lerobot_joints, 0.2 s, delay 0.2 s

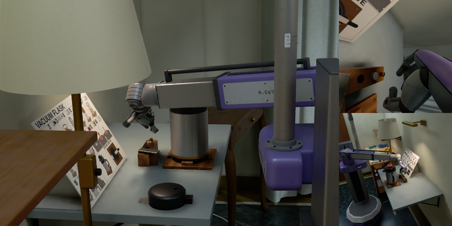R joints -64 82 184 -51 -66 31, 497 570 102, 36 -48 -80, 81 58 2, 11, tips 17 26 104, 18 68 105, 6 36 86, -9 31 78, -18 32 70. Torso joints 706. Base. Camera -1295 340 694, 96 9 -28, 8 -100 -4
{"j1.pos": -63.6, "j2.pos": 81.8, "j3.pos": 183.7, "j4.pos": -50.8, "j5.pos": -66.2, "j6.pos": 30.8, "grip.pos": 12, "thumb_x.pos": 17.2, "thumb_y.pos": 25.9, "thumb_z.pos": 103.5, "index_x.pos": 17.6, "index_y.pos": 67.9, "index_z.pos": 104.7, "middle_x.pos": 6.3, "middle_y.pos": 35.9, "middle_z.pos": 86.3, "ring_x.pos": -8.6, "ring_y.pos": 31.4, "ring_z.pos": 77.8, "little_x.pos": -18.1, "little_y.pos": 32.2, "little_z.pos": 70.1, "t1.pos": 706.1, "forward.pos": 0.0, "left.pos": 0.0, "turn_left.pos": 0.0}

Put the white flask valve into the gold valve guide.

{"j1.pos": -62.3, "j2.pos": 79.7, "j3.pos": 190.7, "j4.pos": -48.4, "j5.pos": -62.8, "j6.pos": 33.0, "grip.pos": 10, "thumb_x.pos": 17.2, "thumb_y.pos": 27.5, "thumb_z.pos": 103.7, "index_x.pos": 17.6, "index_y.pos": 67.6, "index_z.pos": 104.9, "middle_x.pos": 5.8, "middle_y.pos": 36.2, "middle_z.pos": 86.4, "ring_x.pos": -8.9, "ring_y.pos": 30.9, "ring_z.pos": 76.5, "little_x.pos": -17.9, "little_y.pos": 32.7, "little_z.pos": 70.5, "t1.pos": 706.1, "forward.pos": 0.0, "left.pos": 0.0, "turn_left.pos": 0.0}
